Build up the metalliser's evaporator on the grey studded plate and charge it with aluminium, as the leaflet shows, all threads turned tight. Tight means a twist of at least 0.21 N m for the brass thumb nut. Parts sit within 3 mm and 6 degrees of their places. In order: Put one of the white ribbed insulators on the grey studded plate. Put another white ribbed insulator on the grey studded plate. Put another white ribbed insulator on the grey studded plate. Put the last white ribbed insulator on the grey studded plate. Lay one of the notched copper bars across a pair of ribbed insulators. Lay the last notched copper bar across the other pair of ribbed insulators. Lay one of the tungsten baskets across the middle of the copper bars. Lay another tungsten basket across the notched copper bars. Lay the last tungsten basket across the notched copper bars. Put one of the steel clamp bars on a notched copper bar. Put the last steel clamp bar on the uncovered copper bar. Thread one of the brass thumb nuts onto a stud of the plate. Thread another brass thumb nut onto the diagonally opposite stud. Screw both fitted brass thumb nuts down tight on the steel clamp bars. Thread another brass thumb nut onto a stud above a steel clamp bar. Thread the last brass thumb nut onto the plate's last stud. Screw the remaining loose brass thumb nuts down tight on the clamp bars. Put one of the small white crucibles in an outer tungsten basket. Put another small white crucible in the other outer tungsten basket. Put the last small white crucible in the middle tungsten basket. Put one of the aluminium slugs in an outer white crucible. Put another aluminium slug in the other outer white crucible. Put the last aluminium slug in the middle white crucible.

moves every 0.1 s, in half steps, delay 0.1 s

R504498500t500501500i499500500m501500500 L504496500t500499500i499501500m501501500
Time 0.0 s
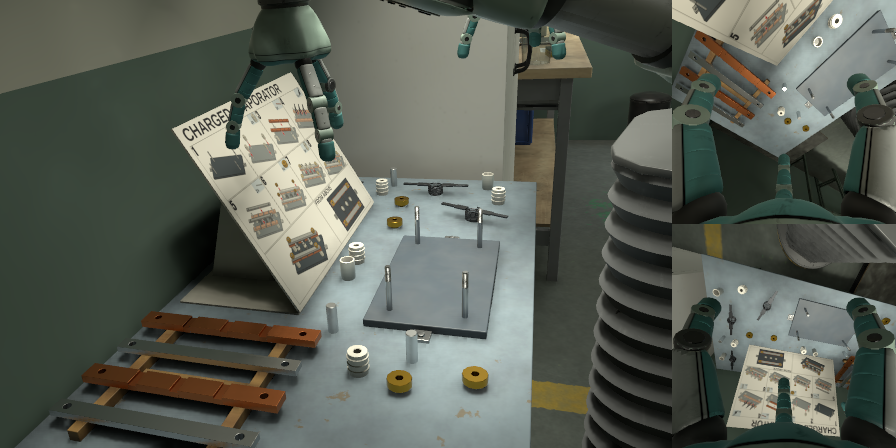C523 R568530483500600500444500417142t500418647i571541647m429541647e609492536 L486544427500600500556500583142t500582647i571459647m429459647e518494364

R498506508500498500500t500509500i492496500m508496500 L506504494500494500500t500491500i492505500m508505500
R486518520502494501500t500512500i490494500m510494500 L509516484500486500500t500488500i490506500m510506500
R470532538501490503500t500511500i491494500m509494500 L512530475500478500500t500489500i490505500m510506500
R458544552501488503500t500508499i491495499m509495499 L517538468500472500500t500492500i490505500m509505500
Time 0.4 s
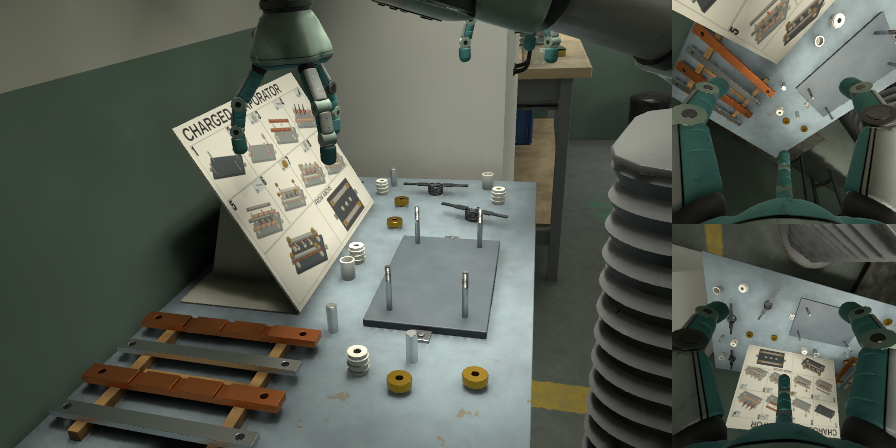C523 R566532484500600500445500416128t500428647i562536647m438536647e609492536 L486546425500600500552500585128t500572647i562464647m438464647e518495363

R452554562501486503500t500506500i491495500m509495500 L519542465500468500500t500494500i490505500m510505500
R448560565502484504500t500505500i491495500m509495500 L519542465500466500500t500495500i490506500m510505500
R447560566502482504500t500506500i490494500m510494500 L519542465500468500500t500495500i491506500m510505500
R447560566502482504500t500507500i490494500m510494500 L519542465500468500500t500493500i490506500m510506500
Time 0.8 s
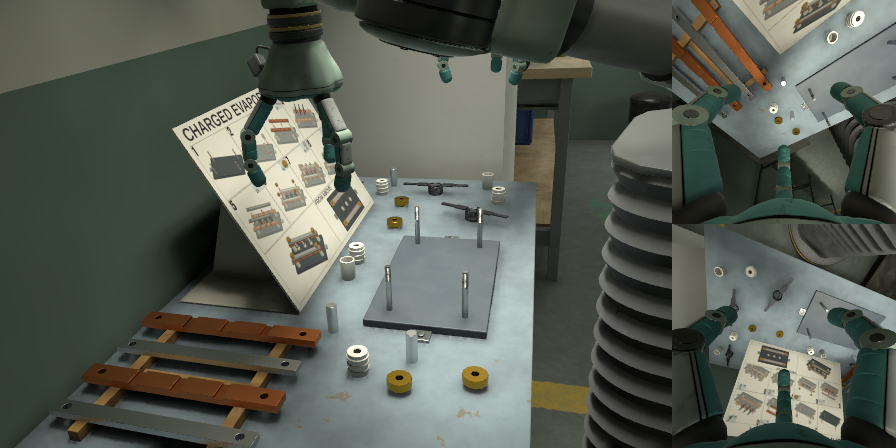C523 R557542495498600501453500412107t500436647i552530647m448530647e610498540 L489554419500600500534500594106t500564647i551470647m449470647e518501356

R446560568502484504500t500508500i490494500m510494500 L520542463500468500500t500492500i490506500m510506500
R446560568504484505500t500508500i490494500m510494500 L518542462500466500500t500492500i490506500m510506500
R446560568504484505500t500508500i490494500m510494500 L517542464500468500500t500492500i490506500m510506500
R447560566504482505500t500508500i490494500m510494500 L517542464500468500500t500491500i490506500m510506500
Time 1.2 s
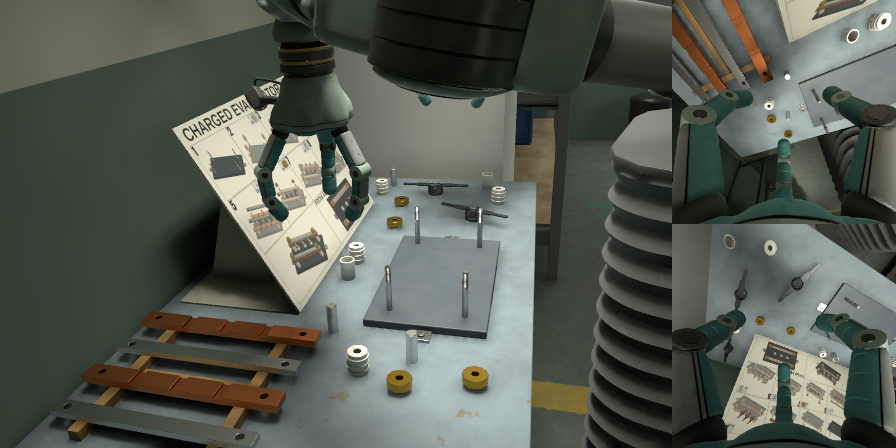C523 R547553507497600502463501407083t500445647i540523647m460523647e609504541 L491562412500600500515500599082t500555647i540477647m460477647e519506348

R447560566503482502500t500508500i489494500m511494500 L519542465500468500500t500491500i489506500m510506500
R447560566503484502500t500511500i489494500m511494500 L519542465500468500500t500489500i489506500m511506500
R445560565502484504500t500512500i490494500m510494500 L519542465500468500500t500488500i490506500m510506500
R445560565504484505500t500512500i495497500m505497500 L517544464500468500500t500488500i495503500m505503500
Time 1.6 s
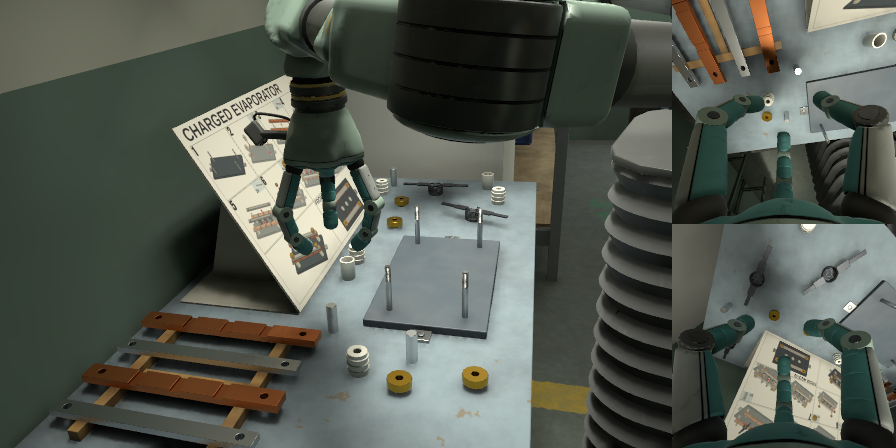C523 R536565519496600503473502404056t500457647i528516647m472516647e606510541 L494570406500600500495500600056t500543647i528484647m472484647e521512341

R446560568504482505500t500512500i496498500m504498500 L517544464500466500500t500487500i496502500m504503500
R447560566505482503500t500509500i499499500m501499500 L517544464500466500500t500496499i497501499m502502499
R448558565504484505500t500507498i489493496m511493496 L519542465500468500500t500492497i488507495m512507495
R450558561504484505500t500504500i499499500m501499500 L518544466500468500500t500495500i499500500m501500500
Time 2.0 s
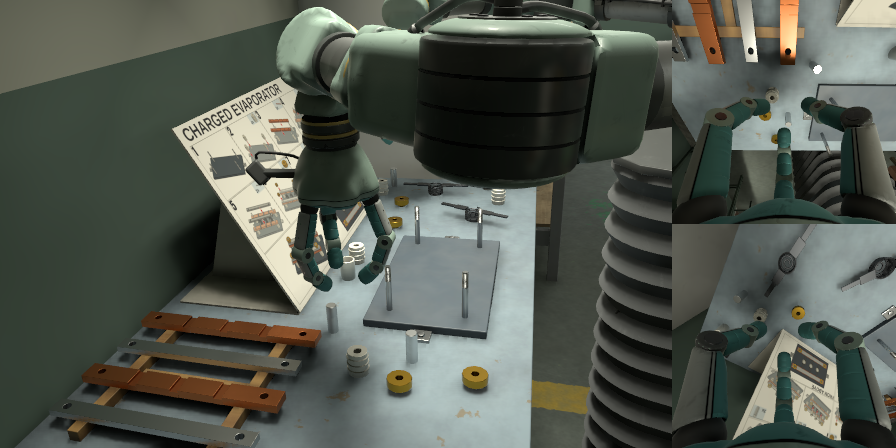C523 R526576531494600505483503401040t500470647i523514647m477514647e601517538 L497579399500600500475500597040t500531647i522487647m477487647e524517335

R457556554502486504500t500506498i493496497m507496497 L515546471499472502500t500492498i492505497m508504497
R465554544503488502500t500513496i487493494m513493494 L512546475499476502500t500486496i486508493m514508493
R477550531t500500501i503502501m497502501 L510544483500484500500t500499500i501500500m500501500
R487546518 L506538490t500504502i509495503m492495503
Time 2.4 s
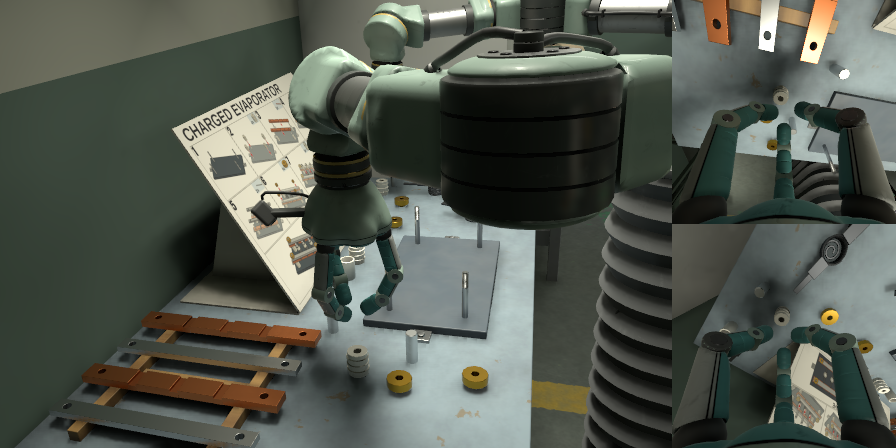C523 R518586540492600505492505400017t500480644i513507643m487507643e594524531 L499587394500600500459500591013t500519643i510494642m489494642e527522330

R498536508 L505530496
R502526501 L504520500
R504514500 L504510500
hold
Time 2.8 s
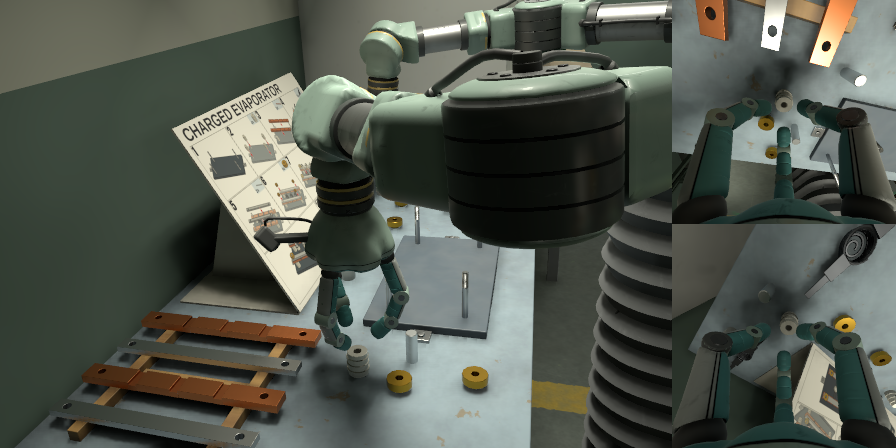C523 R516593542492599506492505400035t500474647i522512646m478512646e592528528 L499593393500600500457500590035t500526646i522487646m479487646e527524329

hold
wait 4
R507496500
R508494498 L504494500
hold
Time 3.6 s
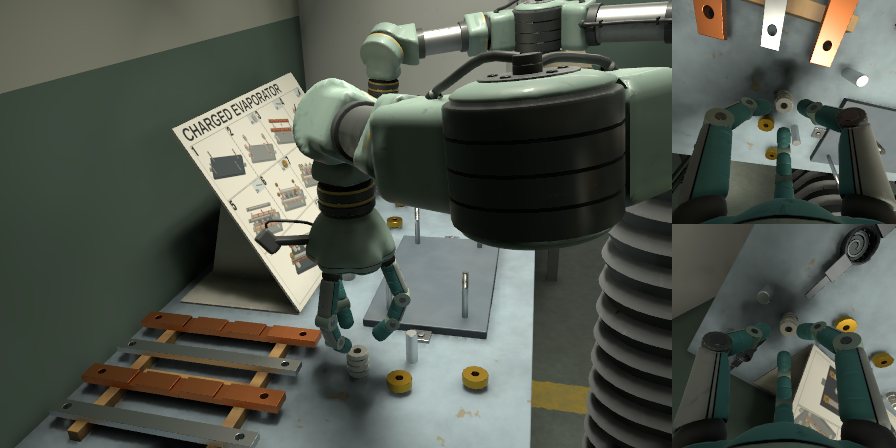C523 R516593542492599506492505400035t500474647i522513646m478513646e592529528 L499593393500600500457500590035t500526646i522487646m478487646e528524329

R507496500
L503496502
hold
hold
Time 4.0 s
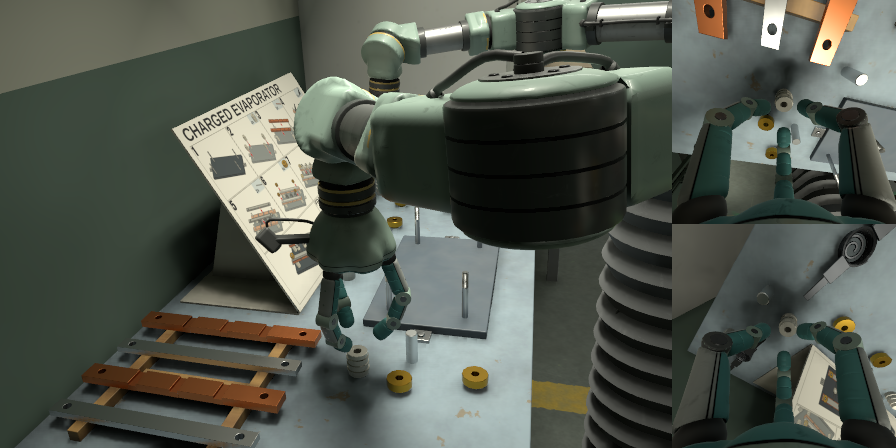C523 R517593542492599506492505400035t500474647i522513646m478513646e592529529 L499593393500600500457500590035t500526646i522487646m478487646e528524329

L503512499
L502526501
L500538500
L500536500
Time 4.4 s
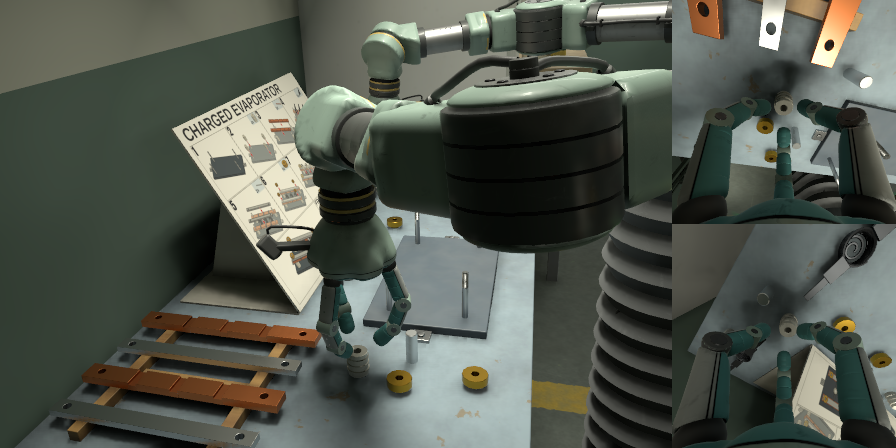C523 R517593542492599506492505400035t500474647i522513646m478513646e592529529 L499596393500600500457500590036t500526646i522487646m478487646e527525329

L503530499
L504522500
hold
hold
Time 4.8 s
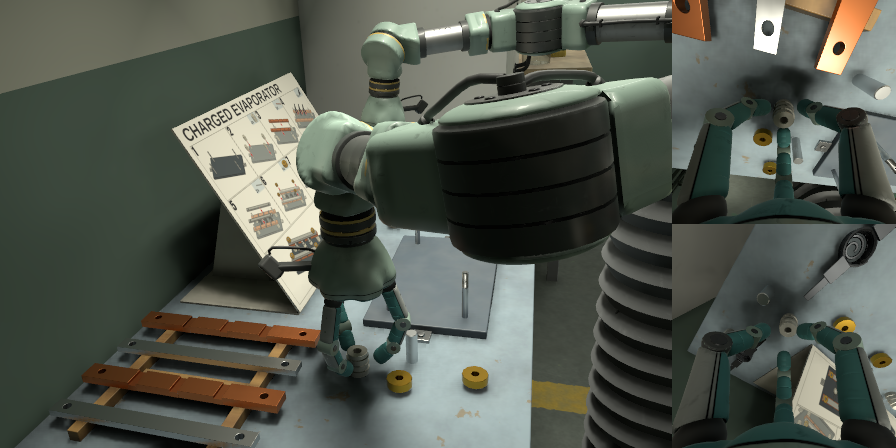C523 R517593542492599506492505400035t500474647i522513646m478513646e592529529 L499602393500600500457500590036t500526646i522487646m478487646e527527330

L503498499
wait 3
Lt500496500i497502500m503502500
Lt500492500i494504500m506504500
Lt500494498i492505497m508505497
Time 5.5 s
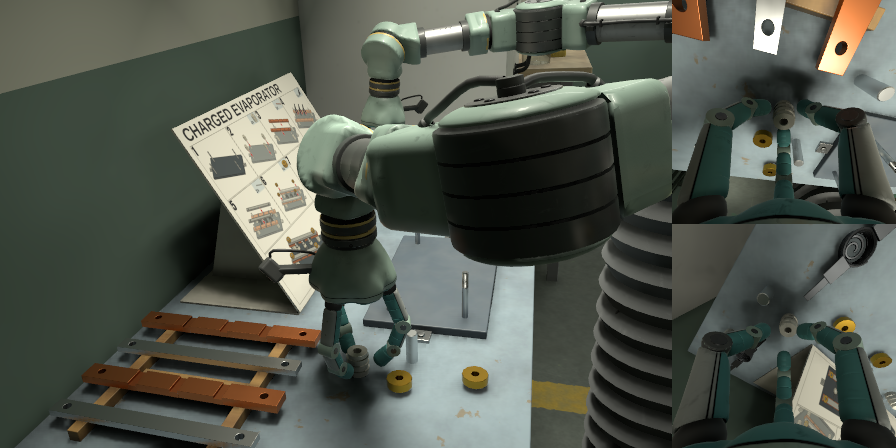C523 R517593542492599506492505400035t500474647i522513646m478513646e592529529 L499602393500600500457500590033t500524646i521488646m479488646e527527330

Lt500498500i498501500m501501500
Lt500496501i497502501m503502501
Lt500498502i503498502m497498502
Lt500496501
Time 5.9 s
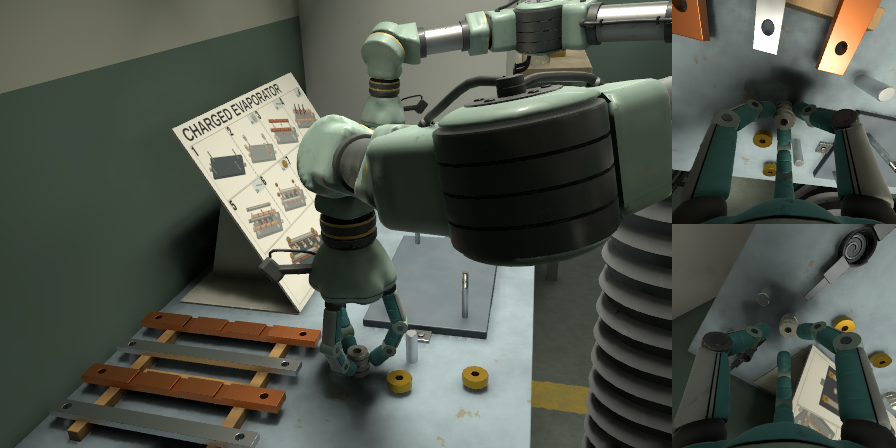C523 R517593542492599506492505400035t500474647i522513646m478513646e592529529 L499602393500600500457500590022t500519647i517490646m483490646e527527330

Lt500492495i488507494m511506494
Lt500482490i476514486m523514486
Lt500483490i475514485m525514485
Lm523513486
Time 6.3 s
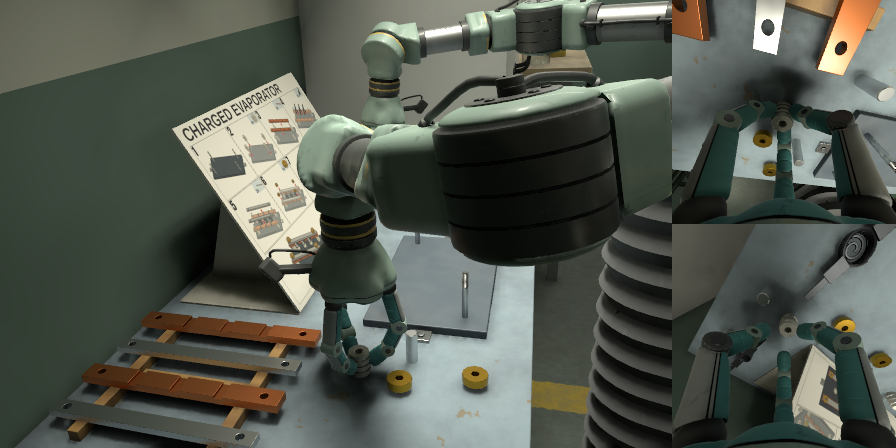C523 R517593542492599506492505400035t500474647i522513646m478513646e592529529 L499602393500600500457500590017t500515645i515492646m485492645e527527330

Lt500483491
Li476513485m523513486
hold
L502492501
L502472501
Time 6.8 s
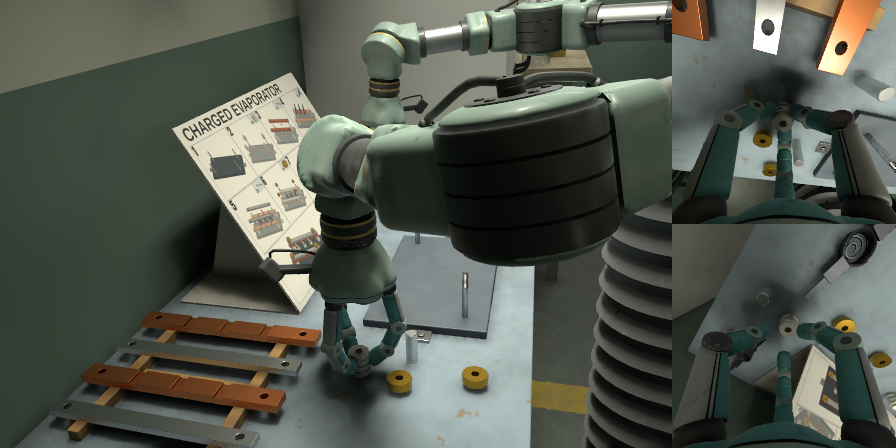C523 R517593542492599506492505400035t500474647i522513646m478513646e592529529 L499602393500600500457500590017t500515645i515492646m485492646e527527330

L503444502
L504416500499494502500i477513486m523512486
R505496499 L508398502499488502500
L516398509500476500500
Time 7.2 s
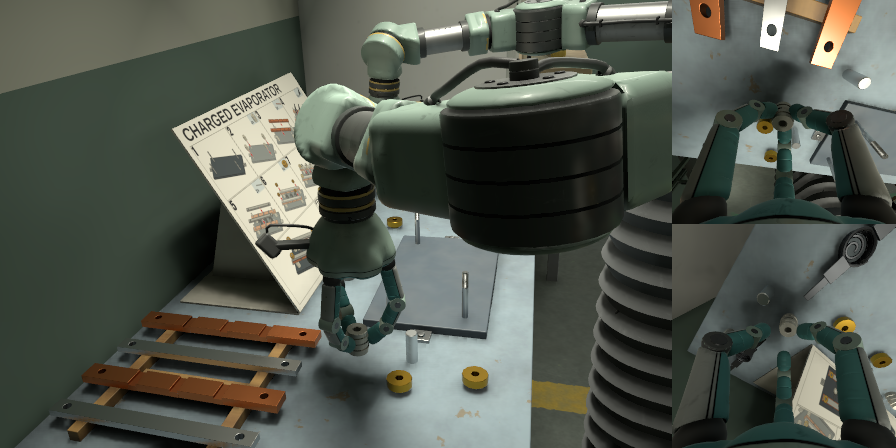C523 R517593542492599506492505400035t500474647i522513646m478513646e592529529 L499593393499600500455500589017t500515645i515492646m485492646e527525329

L529412517498466499500e495468509
L548436528498460499500t500484492i478512486m521512487
L564458538498458499500
L576478545500456500500
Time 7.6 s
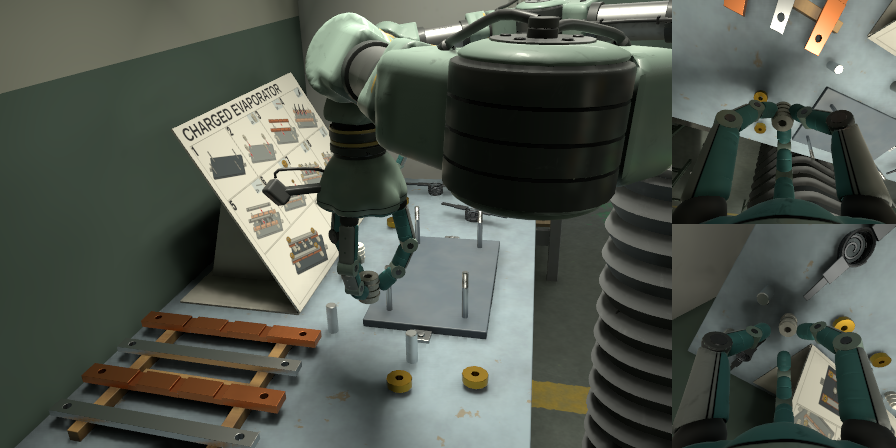C523 R517593542492599506492505400035t500474647i522513646m478513646e592529529 L505578397500600500438500579017t500515645i516492646m485492646e527520329

L579490547500456500500
L581496548500456500500t500485492i478512487m521512488
L579498547500456500500i479511487m520512488
L579500547501456498500
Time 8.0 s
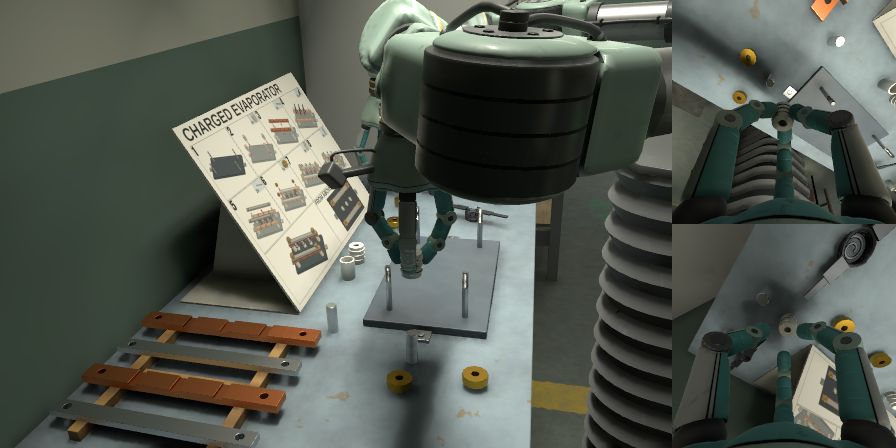C523 R517593542492599506492505400035t500474647i522513646m478513646e592529529 L518577405499600499419500559017t500515646i516492646m485492646e524519334

L578500546501458498500i479511488
L569504541501464498500
L560510533500472500500e477504547
L539516521500482500500t500486493i480511488m520511488
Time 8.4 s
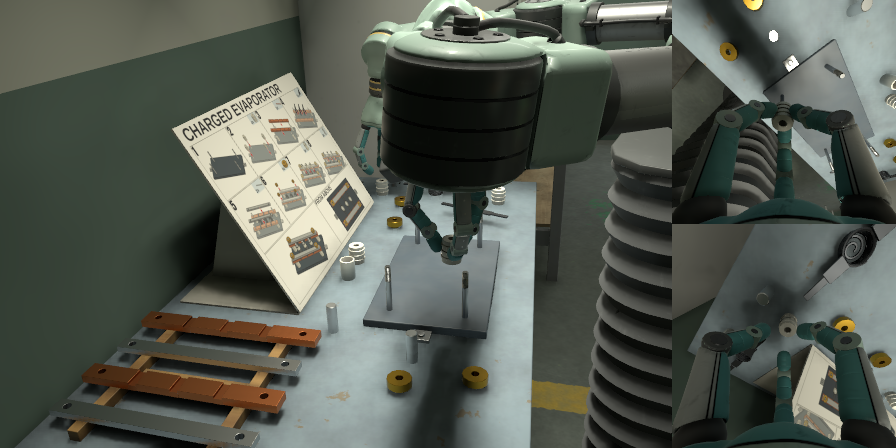C523 R517593542492599506492505400035t500474647i522513646m478513646e592529529 L531578413500600500408500538017t500515646i515492646m485492646e520520343

L522516510
L510512503
hold
hold
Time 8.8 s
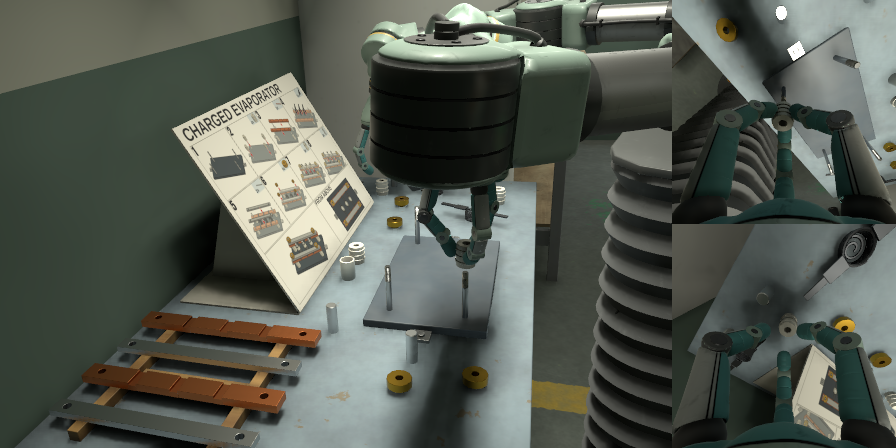C523 R517593542492599506492505400035t500474647i522513646m478513646e592529529 L534581415500600499406500533017t500515646i515492646m485492646e518521347

L502496501
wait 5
L503500502
L502502501501500498500
L502506501
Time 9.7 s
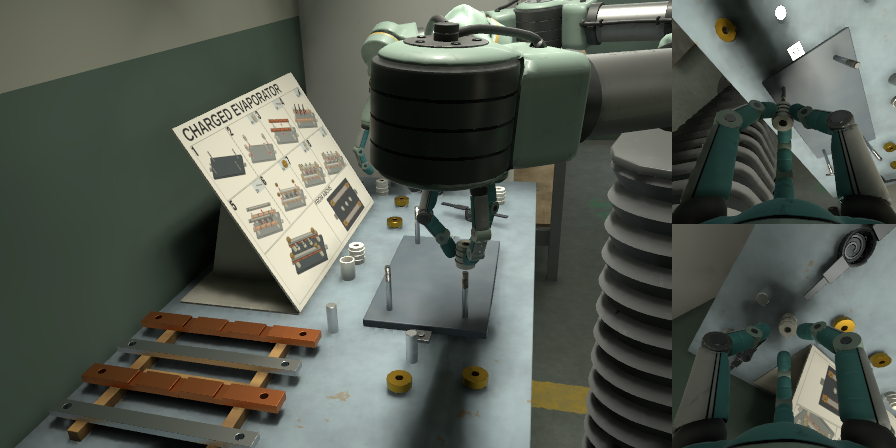C523 R517593542492599506492505400035t500474647i522513646m478513646e592529529 L534581415500600500406500533017t500515646i515492646m485492646e518521347

L503506499
L504508500
L504508500
L504508500
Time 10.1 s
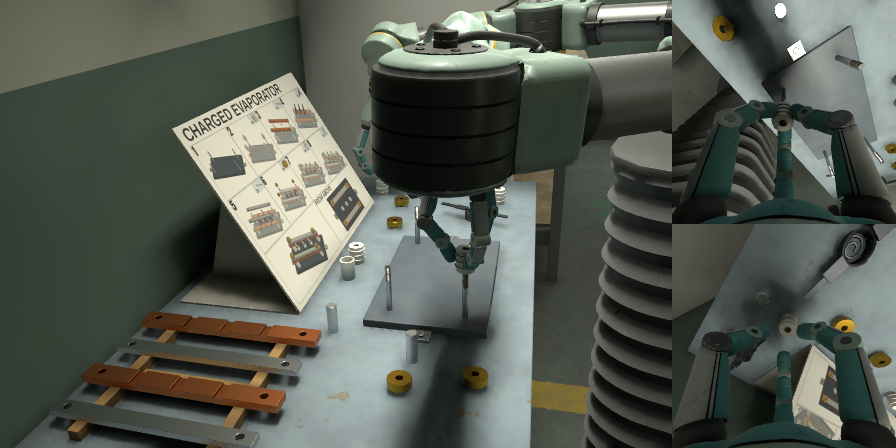C523 R517593542492599506492505400035t500474647i522513646m478513646e592529529 L534583415501600500406501533017t500515646i515492646m485492646e518522346

L503508499
hold
hold
hold
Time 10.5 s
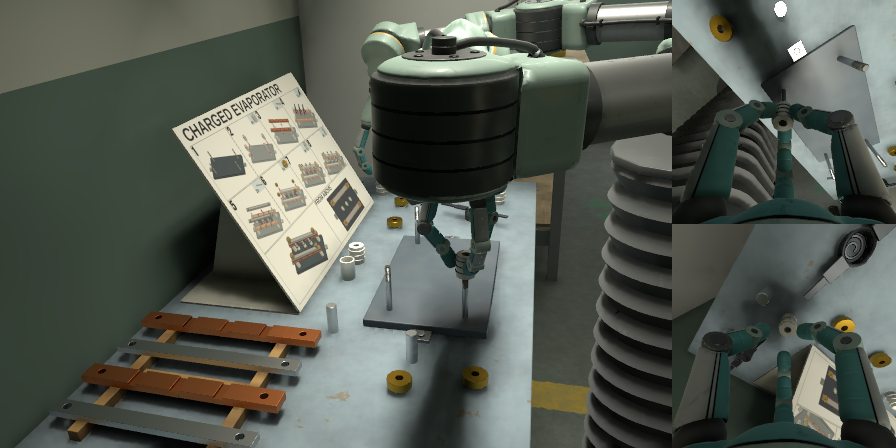C523 R517593542492599506492505400035t500474647i522513646m478513646e592529529 L534584415501600500406501533017t500515646i515492646m485492646e518523346

L503510502
L503524502
L503542502t500487494i480512488m519512488
L503552499
L503554499
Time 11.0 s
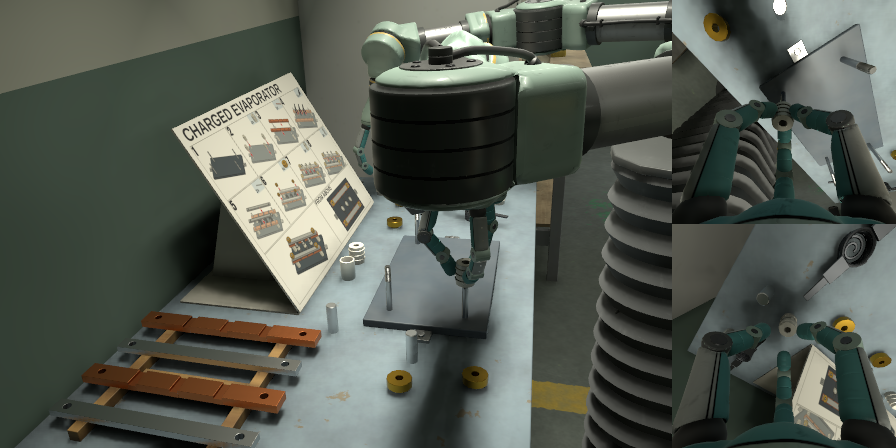C523 R517593542492599506492505400035t500474647i522513646m478513646e592529529 L534588415501600500406501533017t500515646i516492646m485492646e518525347

L503548499i481511489m519511489
L502538501t500487493i482511489m519510489
L502526501t500488494i482510490m518510490
L503514502i483510490
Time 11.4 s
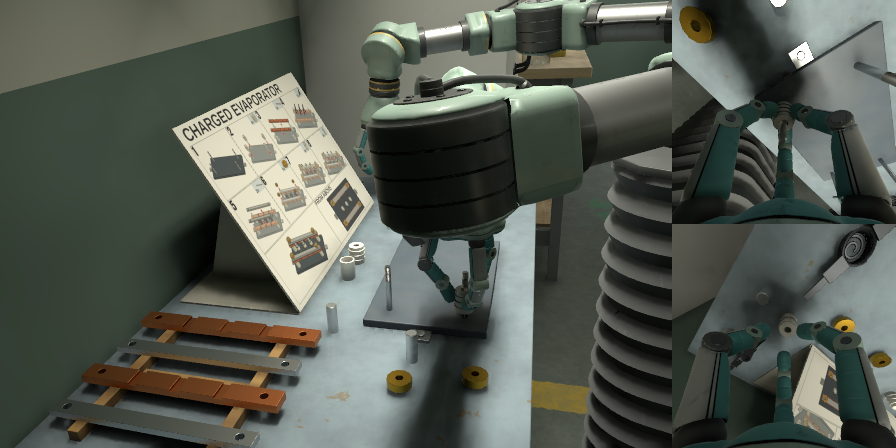C523 R517593542492599506492505400035t500474647i522513646m478513646e592529529 L534598415501600500406501533017t500516646i515493646m484493646e518530347

hold
hold
hold
R504512498 L503498499t500493497i491505495m509505495
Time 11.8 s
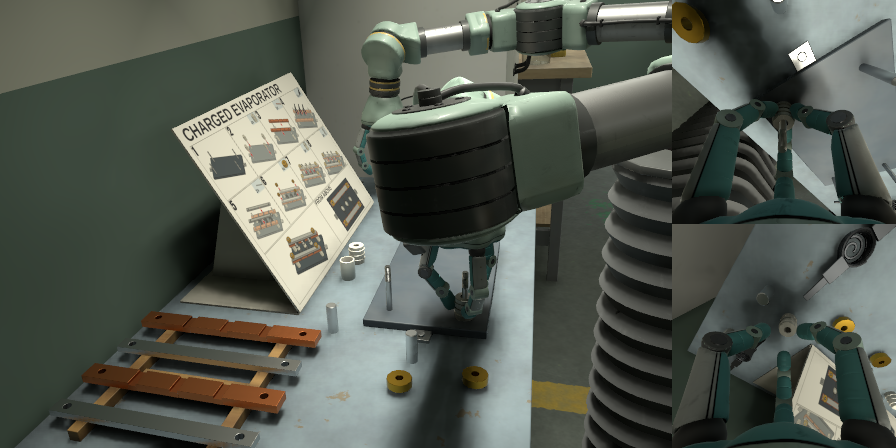C523 R517593542492599506492505400035t500474647i522513646m478513646e592529529 L534600415501600500406501533017t500516646i516493646m485493646e518531347

R505526496 L503496499t500499500i499500500m501500500
R506538494 L503494499t500501500i501499500m499499500
R505536496499498502500 L503490499t500503500i502499500m498499500
R504530498 L503480499t500504500i503499500m497499500
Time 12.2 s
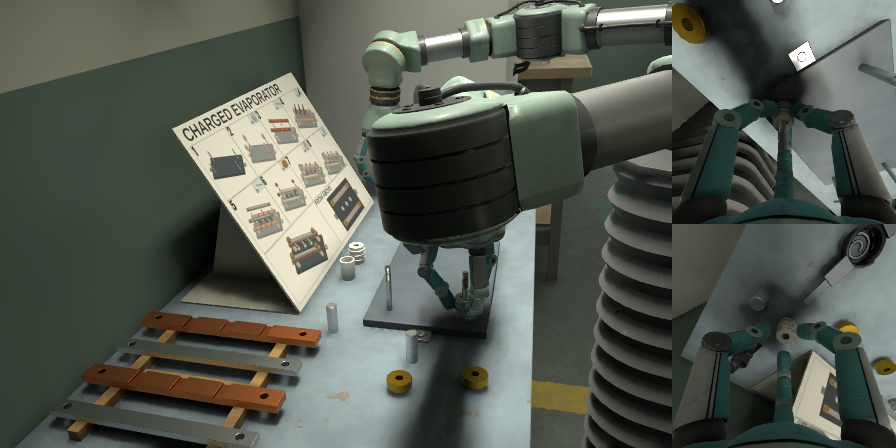C523 R517598541492599506492505400035t500474647i522513646m478513646e592531529 L534599415501600500406501533021t500518647i517492646m483492646e518531347

R505520499 L503468502t500506500i505497500m495497500
R505512499 L503454502t500505500i504497500m496497500
L504446500i502497500
R504498500 L503440499t500502500m499498500
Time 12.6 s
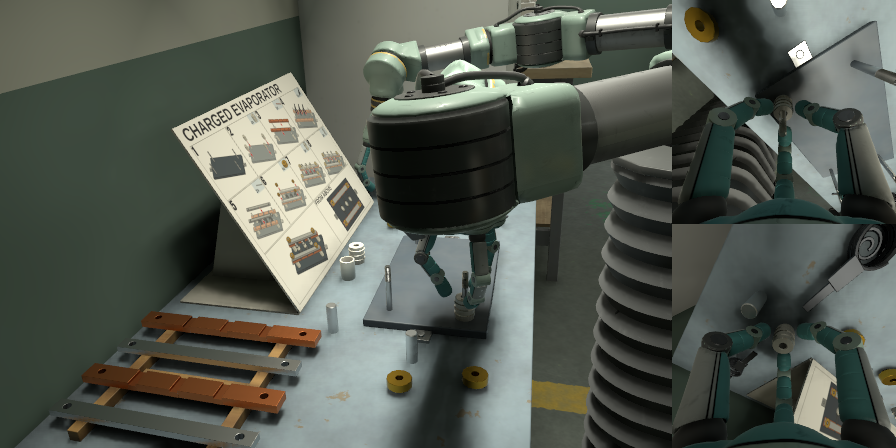C523 R517602541491599505493505400035t500474647i522513646m478513646e593534529 L534594415501600500406501533032t500524647i522489646m479489646e518529347

L503442499
L502450501
L502460501
hold
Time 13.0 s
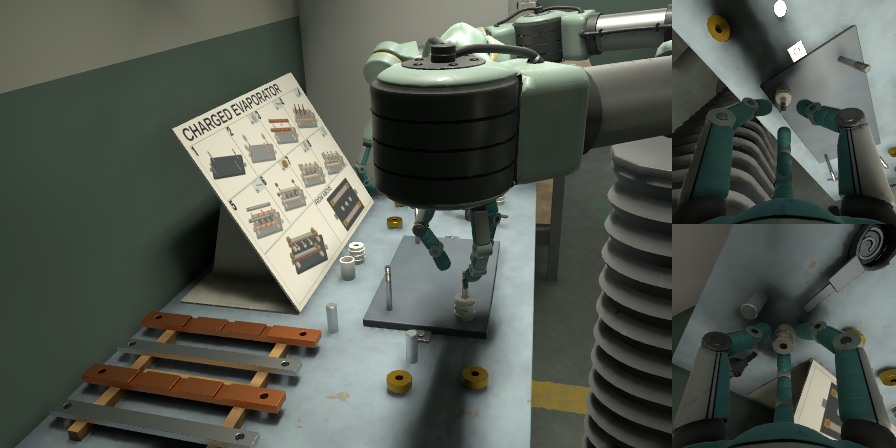C523 R517602541491599505493505400035t500474647i522513646m478513646e592534529 L534584415501600500406500533034t500525647i521488646m478488646e518524346

L502488501
L504496500
hold
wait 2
Rt500505500i497498500m503498500
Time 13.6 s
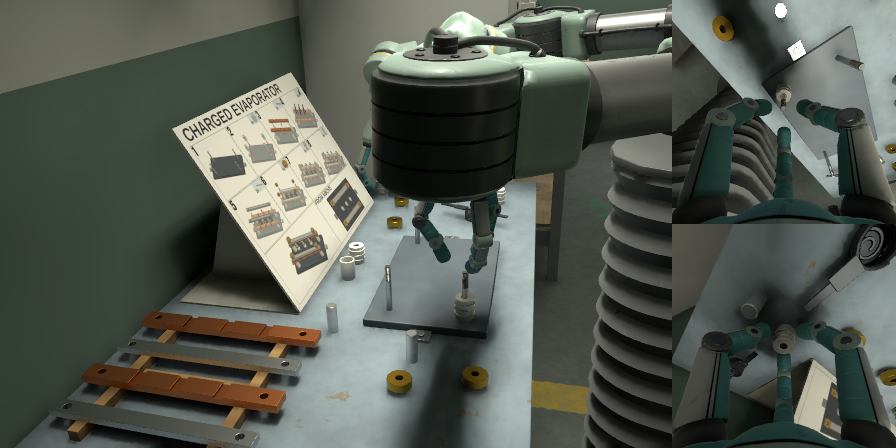C523 R517602541491599505493505400035t500474647i522513646m478513646e592534529 L534582415501600500406501533034t500525647i521488646m478488646e518523346

Rt500506500i496498500m504498500
Rt500506500i496498500m504498500
Rt500506500i496498500m504498500
Rt500505500i496498500m504498500
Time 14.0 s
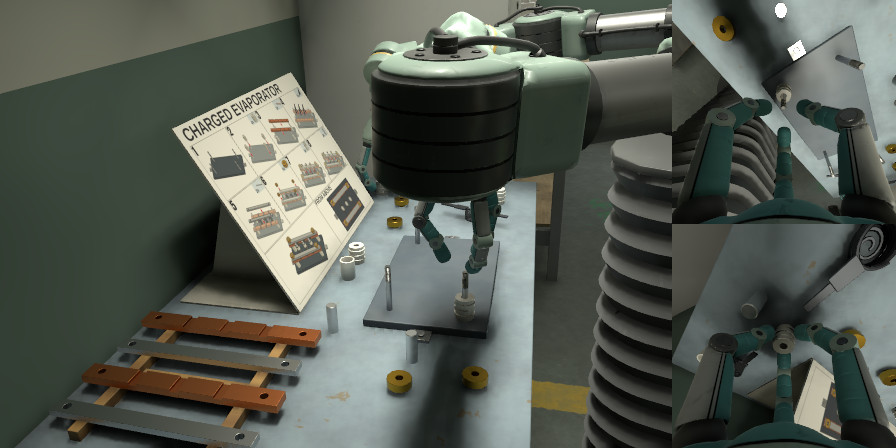C523 R517602541491599505493505400026t500480647i518511647m482511647e592534529 L534582415501600500406501533034t500525647i521488646m478488646e518523346

Ri496498500m504498500
Rt500506497i493496497m507496497
Rt500510495i487492493m512493493
Rt500511495m512493493
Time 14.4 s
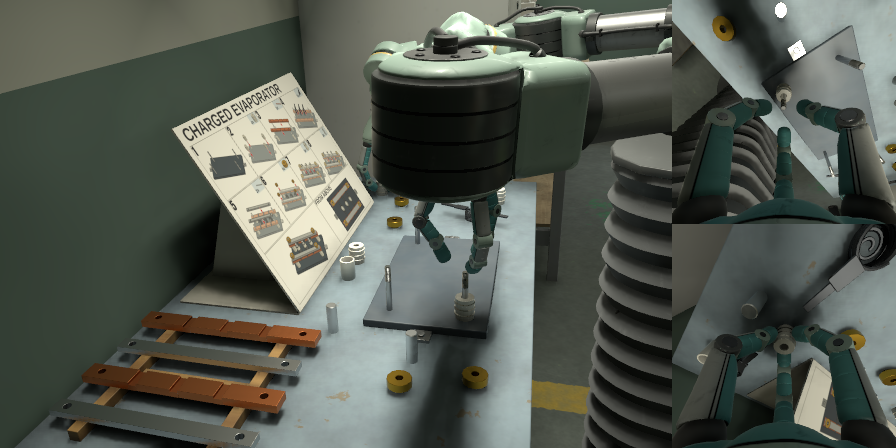C523 R517602541491599505493505400020t500484647i516509647m484509647e592534529 L534582415501600500406501533034t500525647i521488646m478488646e518523346

Rt500509496i489493494m510494494
hold
Rt500508496
Rt500509496
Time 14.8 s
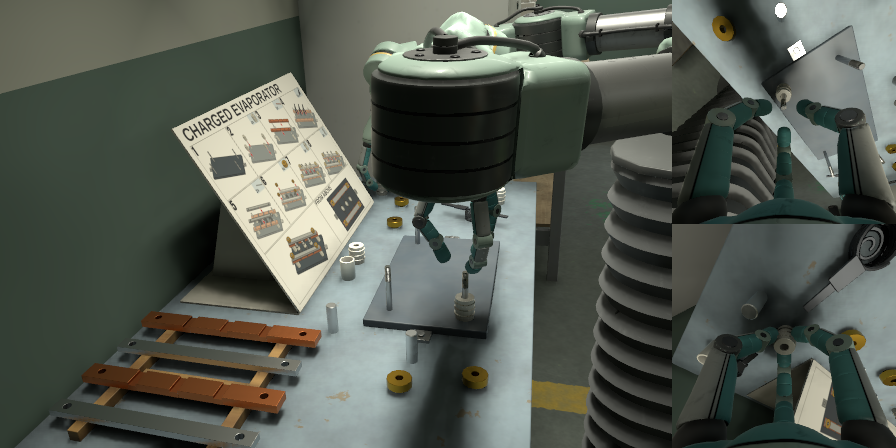C523 R517602541491599505493505400019t500484646i516509646m485509646e592534529 L534583415501600500406501533034t500525647i521488646m478488646e518523346

Ri488493493m511493494
R504492500t500510495i487493493
R504472500
R505444499
R505410499500496500500i487492493m512493494
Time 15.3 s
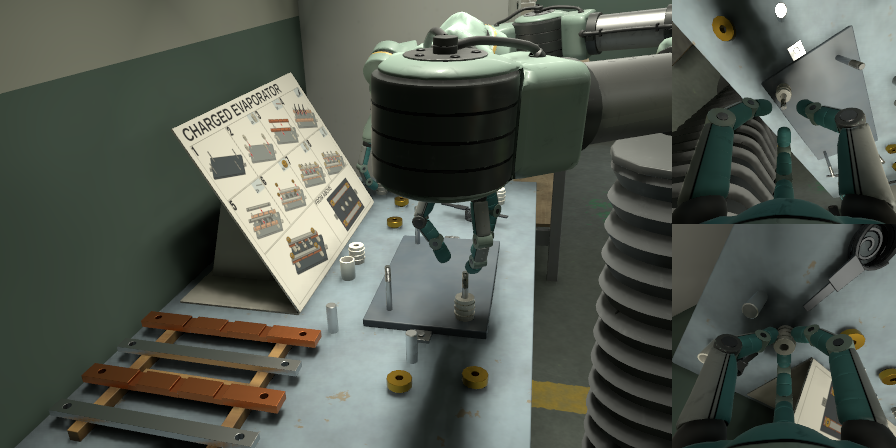C523 R517601541491599505493505400018t500484646i515509646m485509646e592534529 L534583415501600500406501533034t500525647i521488646m478488646e518523346

R507392492501490498500
R508392475501476498500
R512408449499466497500
R515440423499458497500
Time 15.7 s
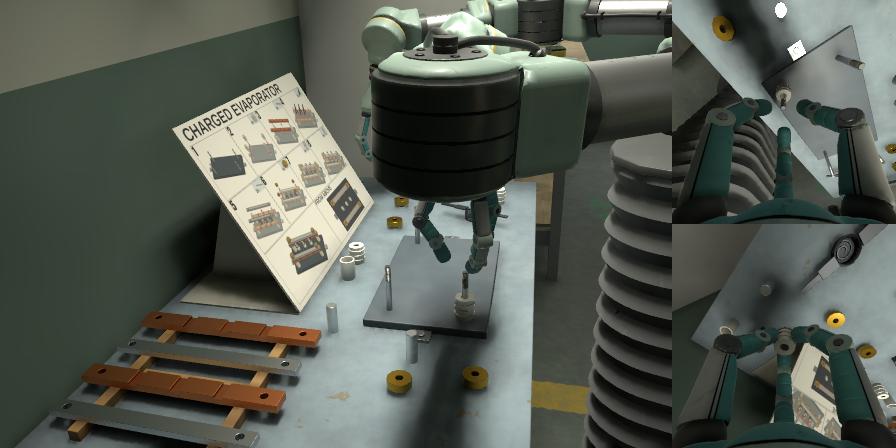C523 R517584540491599506499505400018t500484646i515509646m485509646e593523530 L534582415501600500406501533034t500525647i521488646m478488646e518523346

R516466405500456496500
R518488395500456496500
R517494392499456497500
R518498390498456496500
